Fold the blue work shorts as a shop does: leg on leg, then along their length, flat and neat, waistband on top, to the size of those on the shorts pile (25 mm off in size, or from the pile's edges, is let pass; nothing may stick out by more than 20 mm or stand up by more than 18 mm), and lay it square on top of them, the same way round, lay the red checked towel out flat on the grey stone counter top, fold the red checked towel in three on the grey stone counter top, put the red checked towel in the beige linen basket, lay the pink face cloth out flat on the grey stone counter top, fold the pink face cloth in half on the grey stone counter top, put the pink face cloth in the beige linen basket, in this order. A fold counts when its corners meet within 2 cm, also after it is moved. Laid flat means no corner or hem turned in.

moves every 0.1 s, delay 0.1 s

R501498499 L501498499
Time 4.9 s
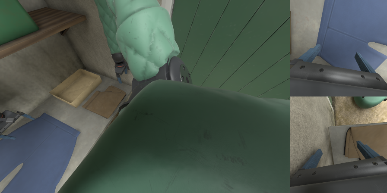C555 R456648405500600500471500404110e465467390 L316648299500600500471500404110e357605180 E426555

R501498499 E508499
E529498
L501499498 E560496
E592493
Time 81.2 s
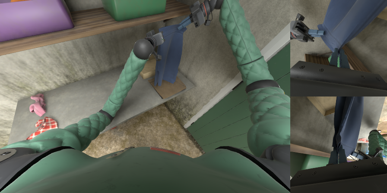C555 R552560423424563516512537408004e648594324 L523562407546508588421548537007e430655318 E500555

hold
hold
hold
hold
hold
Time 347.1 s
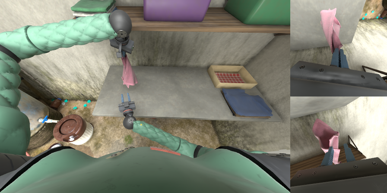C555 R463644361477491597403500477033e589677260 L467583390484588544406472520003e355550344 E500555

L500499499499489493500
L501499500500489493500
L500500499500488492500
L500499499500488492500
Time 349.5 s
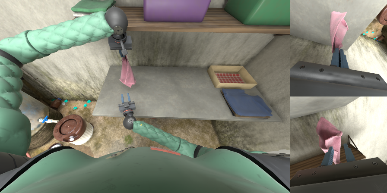C555 R463645361477491597403500477033e589677260 L467585390490592538401494488003e353555342 E500555

hold
hold
hold
hold
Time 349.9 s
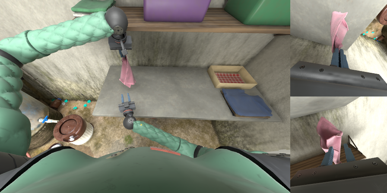C555 R463645361477491597403500477033e589677260 L467585390490592538401494488003e353555342 E500555

hold
hold
hold
hold
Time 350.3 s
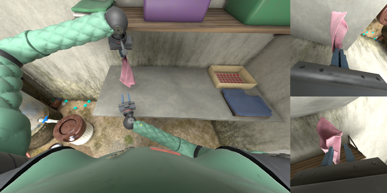C555 R463645361477491597403500477033e589677260 L467585390490592538401494488003e353555342 E500555

hold
hold
hold
R503497497499502500500 L504499497500499500500
R505496495497504500500 L506500495500498499500
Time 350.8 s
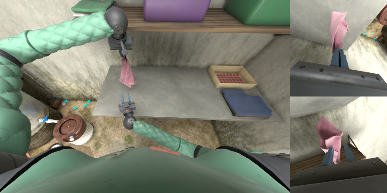C555 R463645361478491597403500478033e589677260 L467585390490592538401494488003e353555342 E500555

R508494493496507500500 L508500493500497498500
R510492492496509500500 L510500492500496498500
R510492491495509500500 L510501492500495498500e506498505
R511492492495509500500 L511501492500495498500e505493505
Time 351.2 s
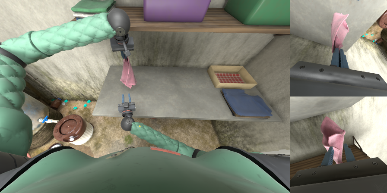C555 R466643358486496599401499486033e584678255 L470585388490592537401496484003e355557344 E500555

R512492492495510500500 L511500492501496498500e504497504
R511492493495510500500e480505492 L510501493501496498500
R511492494495509500500 L510501493500496498500
R511493495495509500500 L511501493500496498500
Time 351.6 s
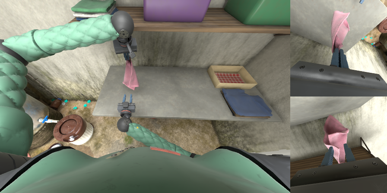C555 R470640355501504600400499501033e576680249 L474586385490592537403499477003e357555346 E500555

R512492497495510500500 L511500493500496498500e507498505
R511492498495510500500 L510501493500496498500e506493504
R512492498495509501500 L510501494500495498500e504497504
R512492498495509502500 L511501494501495497500
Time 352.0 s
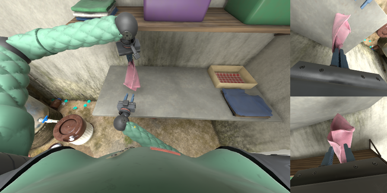C555 R475637354515512598401500515033e567681245 L478587382491593537404502472003e360553348 E500555

R512492498495509502500 L511501494501495497500
R512491499495509502500 L511500495500495497500
R513492499495509501500 L510501495500495497500e504500503
R513492499495510502500 L510501495500495497500e505495503
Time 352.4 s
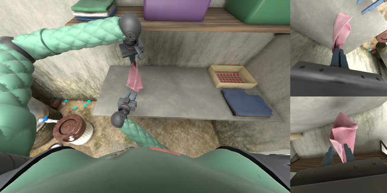C555 R480633354529521593404499529033e558682242 L482588380492593536407507463003e363554351 E500555

R512492499495510502500 L511501494500495497500e504498503
R513493499495509502500 L511500495501495497500
R513493499495509502500e478499504 L510501495501495498500
R513492500495509501500 L510501496500495498500
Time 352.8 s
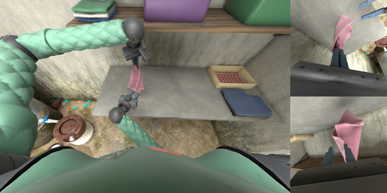C555 R486631354540529587409499543033e549681240 L486589379494593536411511457003e366554353 E500555

R510493500496507501500 L509500497500496498500
R508495499497505501500 L507499497500497498500
R505497499499503501500
L502499498
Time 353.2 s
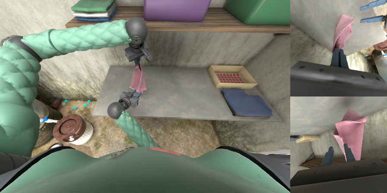C555 R489628354548535581414500551033e541681241 L489590378494593536413513452003e369555354 E500555

hold
hold
hold
hold
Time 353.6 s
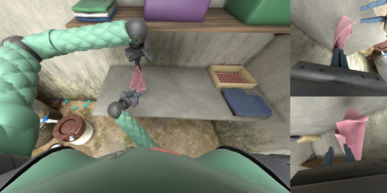C555 R489628354548535581414500551033e541681241 L489590378494593536413513452003e369555354 E500555

hold
R500498500500501500500
R498499502
R496500505499502500500e494498515
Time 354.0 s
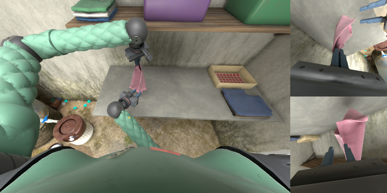C555 R489628355549535580415500552033e540680241 L489590378494593536413513452003e369555354 E500555

R496500508499502501500e496498522
R497500509499503501500e497498524
R498501509498503501500e497497524
R499501509498503501500e499497523
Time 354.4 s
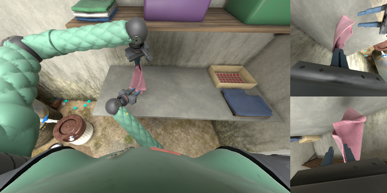C555 R487629358551536578416500555033e539680248 L489590378494593536413513452003e369555354 E500555

R501501509499503501500e501497522
R503503508e500498516
R506503508499502501497e499499509
R508503507
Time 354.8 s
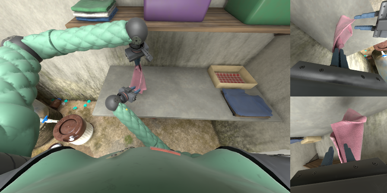C555 R488631363554538575419500558033e540679255 L489590377494593536413513452003e369555354 E500555

R508502506500501501500
R507502504500501500500
R506501502500501500500
hold
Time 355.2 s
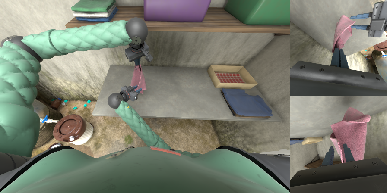C555 R491632365555539574420500560030e541679256 L489590377494593536413513452003e369555354 E500555

hold
R501499499
hold
hold
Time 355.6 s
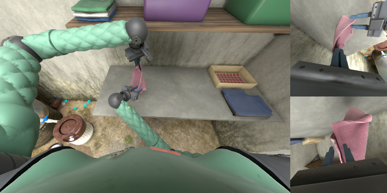C555 R491632366555539574420500560030e541679256 L489590377494593536413513452003e369555354 E500555

hold
hold
hold
hold
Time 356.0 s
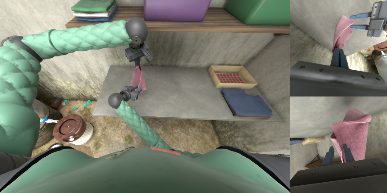C555 R491632366555539574420500560030e541679256 L489590377494593536413513452003e369555354 E500555

hold
hold
hold
hold
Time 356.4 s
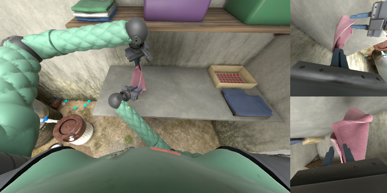C555 R491632366555539574420500560030e541679256 L489590377494593536413513452003e369555354 E500555

hold
hold
hold
hold
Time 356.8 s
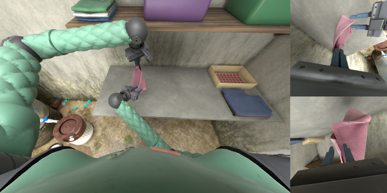C555 R491632366555539574420500560030e541679256 L489590377494593536413513452003e369555354 E500555

hold
hold
hold
hold
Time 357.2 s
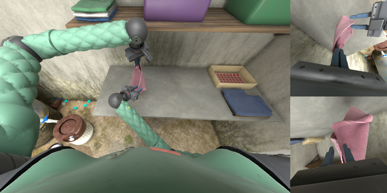C555 R491632366555539574420500560030e541679256 L489590377494593536413513452003e369555354 E500555

hold
hold
hold
hold
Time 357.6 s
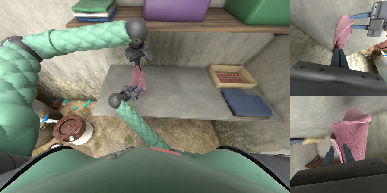C555 R491632366555539574420500560030e541679256 L489590377494593536413513452003e369555354 E500555

hold
hold
hold
hold
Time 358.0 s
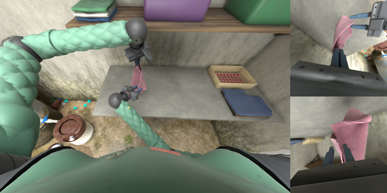C555 R491632366555539574420500560030e541679256 L489590377494593536413513452003e369555354 E500555

hold
hold
hold
hold
hold
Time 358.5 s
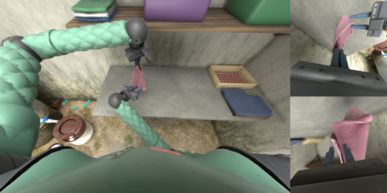C555 R491632366555539574420500560030e541679256 L489590377494593536413513452003e369555354 E500555

hold
hold
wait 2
R501499498500500500491
R501498498500500500482
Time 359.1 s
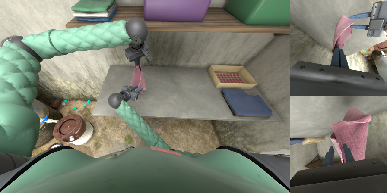C555 R491632366555539574420500560030e541679256 L489590377494593536413513452003e369555354 E500555

R501498497
hold
hold
R501498499500500500495
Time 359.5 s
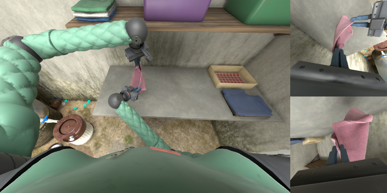C555 R491632365555539574420500560012e541679256 L489590377494593536413513452003e369555354 E500555

R501498498
hold
R501499498500500501495
hold
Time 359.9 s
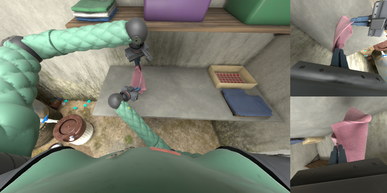C555 R491632365555539574420500560004e541679256 L489590377494593536413513452003e369555354 E500555

R501499499500500500500
hold
hold
hold
R497498497499497500500 L501498500501502501500
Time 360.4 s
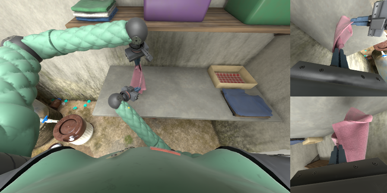C555 R491632365555539573420500560003e541679255 L489590377494593536413513452003e369555354 E500555

R493498496498494501500 L500499500501506502500
R491497495497490502500 L499500501501509504500
R490497493495487502500 L499500502502511505500
R491497493494485502500e507501501 L499500502502513505500
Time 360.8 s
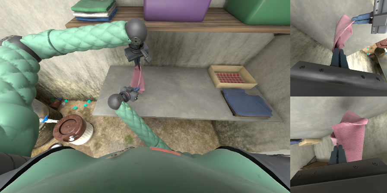C555 R488632364548542577415501553003e541679254 L489590378494593537409511459003e369554354 E500555

R493496494495485502500e509501502 L499501502502513505500
R496496494495486502500e509501501 L499501503502513505500
R497497495495486503500e509501502 L499500503501513505500
R498496495495485503500e510501503 L498501503501513506500
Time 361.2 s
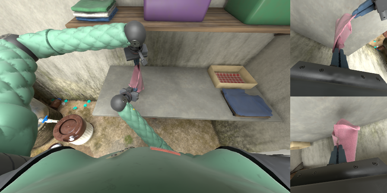C555 R485631361530550581406502533003e545680253 L488591380495591541403505478003e367553353 E500555

R499496496495486502500e511500504 L499501502502513505500
R501496497495486501500 L499501502502513505500
R503496497495485500500 L498501502502513506500
R508496497495485498500 L499502503502513507500
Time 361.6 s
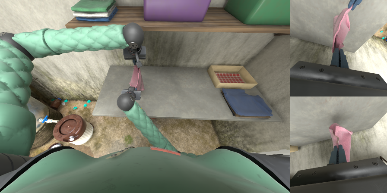C555 R483630360513556582401500515003e550680253 L487592381496590544400498495003e365551351 E500555

R513495498496485497500 L499502503502513507500
R516495498496486497500 L499502502502512506500e496494497
R519495498496487496500e527498514 L499502502502512506500
R520495497497487496500e529495512 L498502502502512506500
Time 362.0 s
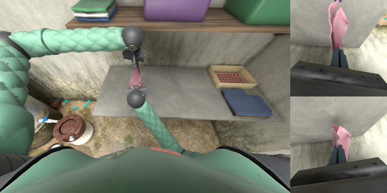C555 R488628359495563578401504490003e559680257 L485593383496588547402487516003e363548351 E500555

R521494498497488497500e529494511 L498502502502511506500
R521496498497488497500 L499504501502511506500
R520494498497488497500 L499502502502511505500
R520494498497488496500 L499503502501511506500
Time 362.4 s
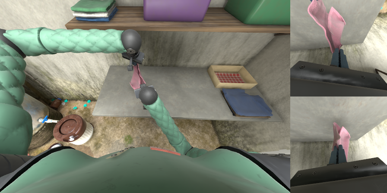C555 R496626359484567573405508471003e572679261 L484595385497586551408478532003e361546350 E500555

R520493499497487494500 L499503502502512507500
R519493502498487493500 L499503503502512507500
R519493505499488491500 L498504503502512507500
R518492507500489491500 L498504502502512507500
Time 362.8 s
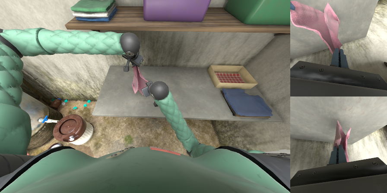C555 R504624359476571566413514453003e584676267 L483597386498585553418469547003e360545348 E500555

R518491509500489491500 L498504502502511507500
R517492511500489491500 L499504502502510507500
R516492513500489491500 L499504502502510507500
R515492513500490491500 L499504502502511507500
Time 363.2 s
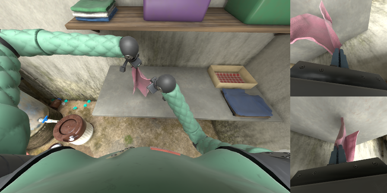C555 R512621363476575562425525439003e595670277 L482600388498583556430459559003e358544347 E500555

R514491514500490491500 L499504502502511507500
R512491514500489491500 L499504501502511507500
R511492514500489491500 L499505502502512507500
R510493515502490489500 L498505502502511507500e500496499
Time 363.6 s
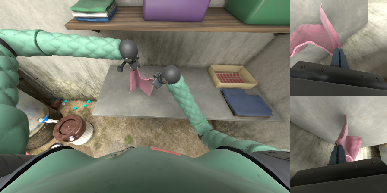C555 R517618369477578558439534429003e604663288 L481602389499581559445451568003e357543346 E500555

R507493514504492488500 L498505502503510507500
R507493513504493487500 L499505502503510508500
R506493514504493487500 L498505502502510508500
R506493515505493487500 L498505502502510508500
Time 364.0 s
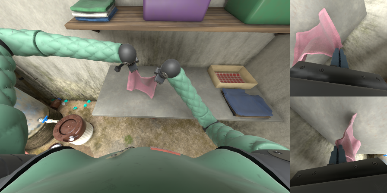C555 R521616376484580558456547423003e611655298 L480605391500579562463443573003e356541346 E500555

R506494515505493487500 L498505502502510508500
R505495516505493487500 L499505501502510508500
R505494517505493487500 L499505502502510508500
R504493518504493487500 L498506502502510507500
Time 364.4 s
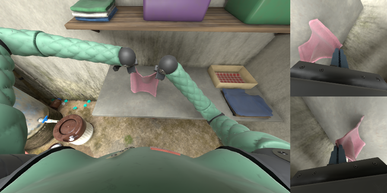C555 R523614383493578562475559423003e617646306 L479608392500577564481437576003e356540345 E500555

R503494517504493488500 L498505502502510507500
R501495513504494490500 L498504501502508506500e503497501
R501496509503496493500 L499502500502506505500
R501497504502498497500 L501500499
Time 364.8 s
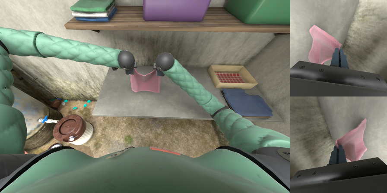C555 R525612390501575566494566425003e621638313 L478611393502575566499434575003e356539345 E500555

R501499501501499499500
hold
hold
hold
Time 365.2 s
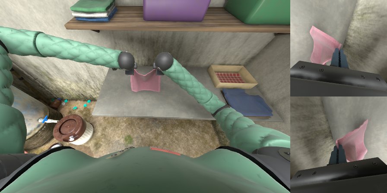C555 R525612392502574567497567426003e622637314 L478612393502574567502433574003e356538345 E500555

hold
hold
R501498501 L500499501
R502499504 L499499504
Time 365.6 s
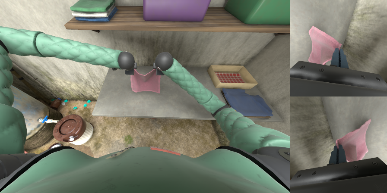C555 R525612392502574567497567426003e622637314 L478612393502574567502433574003e356538345 E500555

R503500507 L499500508
R504500509 L499501510
R505500510 L499501510
R505500510 L499500510
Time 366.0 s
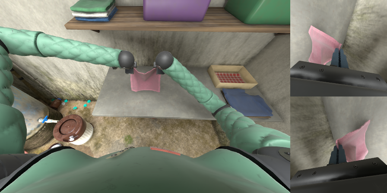C555 R526612395502574567497567426003e623636315 L477612397502574567502433574003e356539345 E500555

R505500511 L498500511
R505500511 L498500510
R504500510500499499500 L498500510e502498502
R504500510 L499500511e504500503
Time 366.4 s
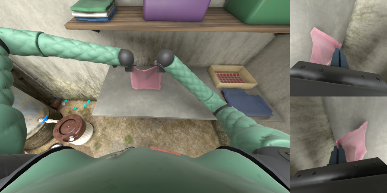C555 R528613400502574567497567426003e624635315 L476613402502574567502433574003e356539345 E500555

R505501510500500500500 L499500511e504502503
R505501510 L499500510
R503500508 L499499508
R502500505 L500500504
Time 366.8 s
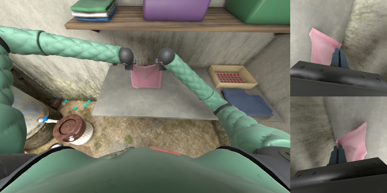C555 R530614405502574567498567426003e624634315 L476614407502574567502433574003e356539345 E500555

L500499502
R501498499
hold
hold
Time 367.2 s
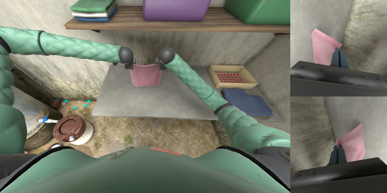C555 R530614407502574567498567426003e625634315 L475614409502574567502433574003e356539345 E500555

hold
hold
L500499499
hold
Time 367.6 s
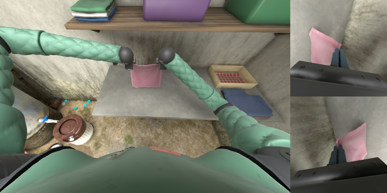C555 R530614407502574567498567426003e625634315 L475614409502574567502433574003e356539345 E500555

hold
hold
hold
hold
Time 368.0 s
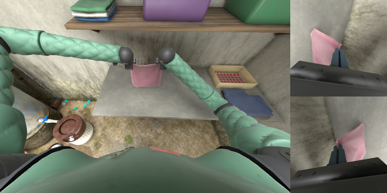C555 R530614407502574567498567426003e625634315 L475614409502574567502433574003e356539345 E500555

hold
L500498499
hold
hold
